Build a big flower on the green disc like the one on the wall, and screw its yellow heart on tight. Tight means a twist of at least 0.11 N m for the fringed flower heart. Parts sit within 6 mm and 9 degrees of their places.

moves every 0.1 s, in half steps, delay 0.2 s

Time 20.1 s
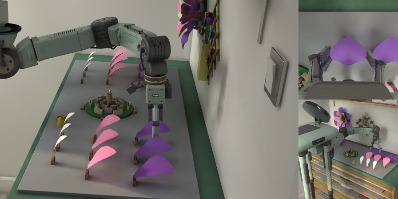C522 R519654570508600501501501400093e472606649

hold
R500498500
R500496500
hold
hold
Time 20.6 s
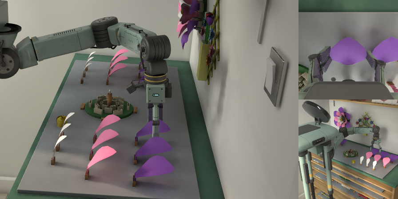C522 R519654570508600501501501400093e472605649

hold
R500488500
R500474500e494480498
R500458500
R500450502
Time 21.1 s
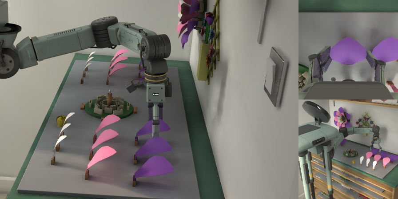C522 R519653570508600501501501400093e472605649

R498462514
R495478532
R491492562500500498500
R484498590500500496500e468496583
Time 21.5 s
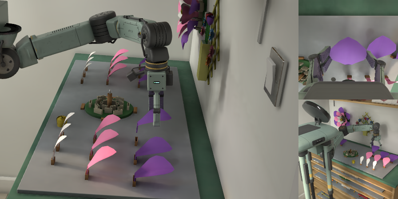C522 R518644571508600501501500400093e471600649

R480502620e452498607
R477502636500500498500e440506617
R475504648500500496500e430514619
R475508646500500496500e422516610
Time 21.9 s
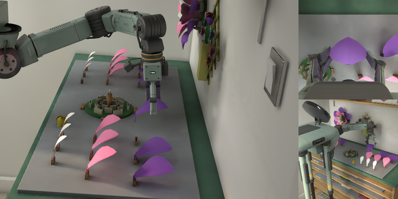C522 R515643589511599501501500400093e464600665

R477510628500500498500e426518591
R482512608e437520571
R488510574502500500500
R493508546
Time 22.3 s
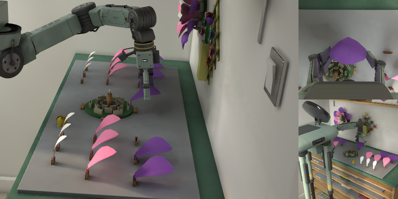C522 R510644619514599500501500400093e448603689

R498504520
R500500506500500500500
hold
R500500500
